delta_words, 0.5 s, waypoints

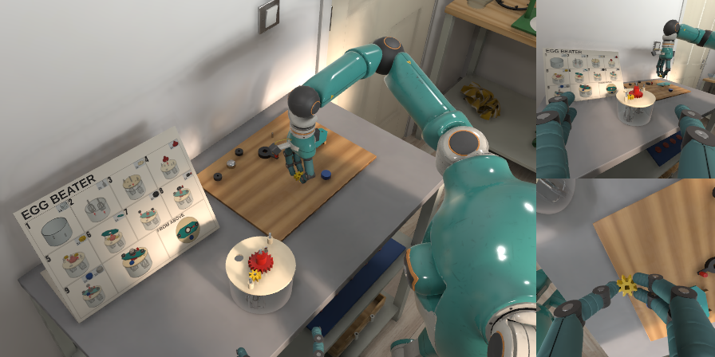R 81 1018 1000, 0 100 2, -46 -1 89, 17, tips 0 -17 145, 12 17 146, -12 17 147. L 23 972 504, -33 7 94, 94 0 33, 126, tips 0 75 145, 12 -74 147, -12 -74 147. Base. Camera 1170, 0 72 70, 100 0 0

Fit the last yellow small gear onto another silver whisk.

R left 46 up 27 near 108 ccw 29 close 15t500508497i500493498m500492497 L right 0 B500500500
